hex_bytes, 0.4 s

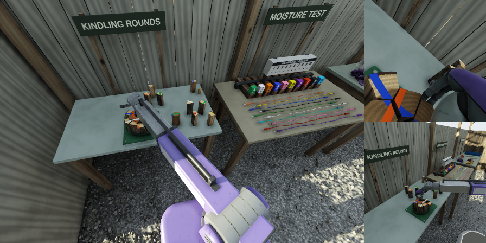R -303 751 727, 2 100 -1, -21 1 98, 35, tips 15 20 122, 24 69 123, 6 71 123, -8 29 64, -17 31 56. Base. Head -12 50. Camera 874, 0 77 64, 100 0 0

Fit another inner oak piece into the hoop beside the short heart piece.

8017FD7F58008008009807E369986A8138D88348058D784780380280C7FF7FF7F5800800800800800
